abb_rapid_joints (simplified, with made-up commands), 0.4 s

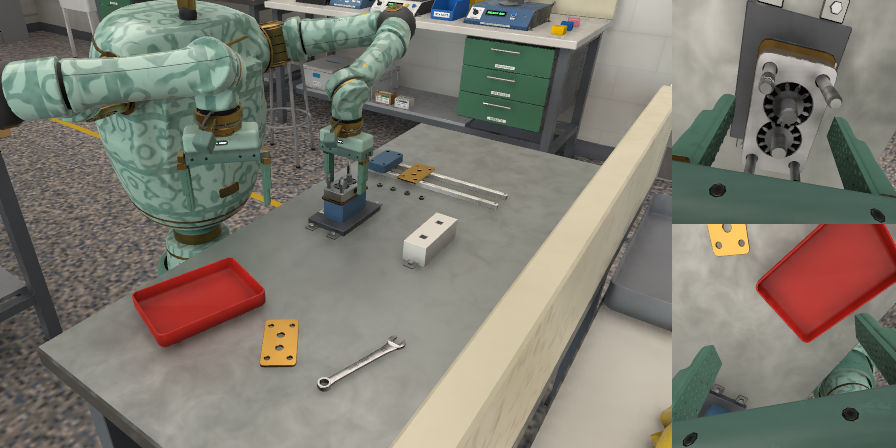R joints 125 52 -103 111 -110 111 -117, 454 -241 214, 1 0 -100, -67 -75 0, 110. L joints 113 34 -110 119 120 -87 20, 409 123 87, -1 -1 -100, -100 -4 1, 76. Torso joints 291. Base. Camera 1075 -732 629, -54 67 -51, 78 63 0
T_ROB_R: MoveAbsJ [124.6,51.7,-102.8,111.0,-109.5,111.3,-116.7], v10, fine, tool0;
T_ROB_R: g_MoveTo 110.0;
T_ROB_L: MoveAbsJ [112.7,34.5,-110.3,119.5,119.7,-87.1,20.3], v10, fine, tool0;
T_ROB_L: g_MoveTo 75.9;
Set_torso [291.3];
Set_base [0.0,0.0,0.0];

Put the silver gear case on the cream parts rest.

T_ROB_L: MoveAbsJ [112.2,34.4,-110.4,119.4,118.9,-86.8,20.3], v10, fine, tool0;
Set_base [0.1,0.2,0.0];
